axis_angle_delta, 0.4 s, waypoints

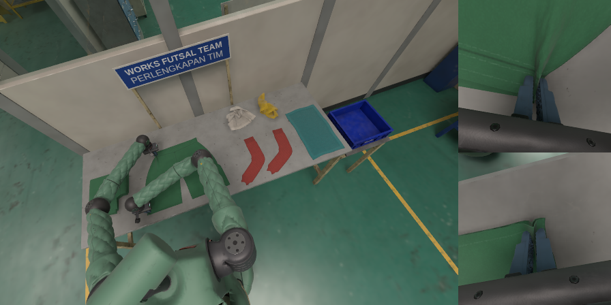R 532 279 814, 0 0 -100, 0 100 0, 7. L 957 158 816, 0 0 -100, 1 100 0, 7. Base. Camera 45 -273 2160, 46 -8 -88, -33 -94 -9

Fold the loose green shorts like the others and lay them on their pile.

right position: 0.0 -0.6 4.0; rotation: 0.97 -0.18 -0.13 2.4; gripper: 0.7
left position: 0.0 -0.3 1.9; rotation: 0.96 -0.29 0.00 2.3; gripper: 0.7
base: 0.0 0.0 0.0
